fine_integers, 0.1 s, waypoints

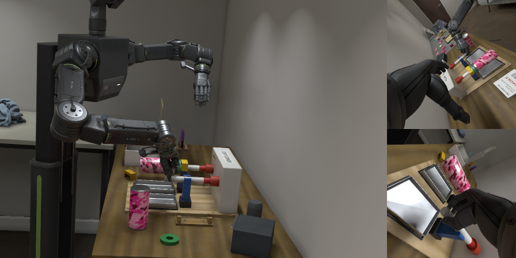R 424 -169 111, 28 10 -96, -36 93 0, 16, tips 14 25 104, 20 54 105, 4 53 105, -8 36 47, -18 35 43. L 421 139 331, -4 0 -100, -34 94 1, 81, tips 12 21 98, 18 -99 98, 3 -100 100, -11 -100 96, -23 -96 80. Base. Camera 843 -1643 624, -23 95 -22, 96 25 9
42396,-16865,11067,-5192,27968,730,1562,1447,2514,10429,2010,5367,10524,382,5304,10529,-814,3611,4708,-1825,3468,4323,42124,13949,33074,5364,-30572,-41,8060,1231,2112,9812,1755,-9930,9810,288,-9999,9976,-1074,-10026,9620,-2334,-9610,7959,0,0,0

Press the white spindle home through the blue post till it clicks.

42500,-16860,11639,-5110,27946,721,1978,1511,2316,10440,1964,5646,10532,585,5575,10543,-823,3587,4677,-1765,3376,4332,42280,14004,33006,5378,-30622,-6,8060,1224,2118,9809,1758,-9948,9781,293,-9960,9955,-1068,-10042,9630,-2352,-9564,7960,-13,-6,2
